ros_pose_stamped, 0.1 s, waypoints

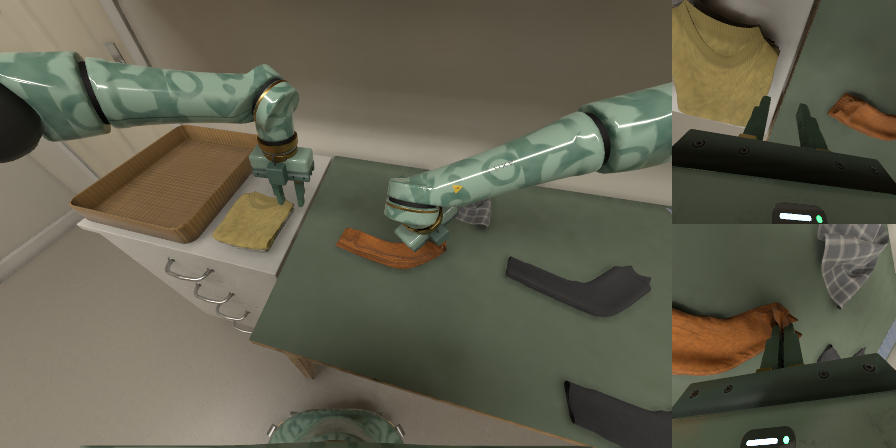R 499 -222 843, 29 -51 -81, 42 -70 58, 4. L 560 102 900, -1 -1 -100, -16 -99 1, 35. Base. Head 0 50. Camera 194 0 1253, 64 0 -77, 0 -100 0
right_pose: {position: {x: 0.4995, y: -0.2222, z: 0.8432}, orientation: {x: 0.919, y: 0.250, z: 0.075, w: 0.296}}
right_gripper: {position: 0.0036}
left_pose: {position: {x: 0.5603, y: 0.1016, z: 0.9004}, orientation: {x: 0.997, y: -0.079, z: -0.007, w: 0.004}}
left_gripper: {position: 0.0355}
base: {forward: 0.0000, left: 0.0000, turn_left: 0.000}
head: {pan: 0.000, tilt: 0.874}

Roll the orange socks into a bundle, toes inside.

right_pose: {position: {x: 0.4939, y: -0.2106, z: 0.8405}, orientation: {x: 0.902, y: 0.243, z: 0.093, w: 0.345}}
right_gripper: {position: 0.0011}
left_pose: {position: {x: 0.5604, y: 0.1015, z: 0.9002}, orientation: {x: 0.997, y: -0.081, z: -0.008, w: 0.004}}
base: {forward: 0.0002, left: -0.0001, turn_left: 0.001}
head: {pan: 0.005, tilt: 0.870}
